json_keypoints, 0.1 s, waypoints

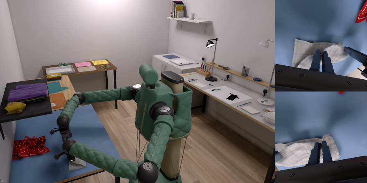R 776 39 64, 2 4 -100, 0 -100 -4, 9. L 772 174 66, 2 -54 -84, 0 -84 54, 8. Base. Camera 838 1439 1065, -38 -84 -40, -91 41 0
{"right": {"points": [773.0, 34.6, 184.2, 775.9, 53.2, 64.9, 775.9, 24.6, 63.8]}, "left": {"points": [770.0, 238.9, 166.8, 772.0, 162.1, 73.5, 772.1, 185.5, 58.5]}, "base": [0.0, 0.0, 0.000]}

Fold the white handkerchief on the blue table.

{"right": {"points": [750.1, 26.5, 202.8, 752.4, 49.7, 84.4, 752.5, 24.5, 82.1]}, "left": {"points": [750.5, 239.1, 183.6, 752.3, 162.5, 90.2, 752.4, 185.3, 75.5]}, "base": [0.0, 0.8, 0.000]}
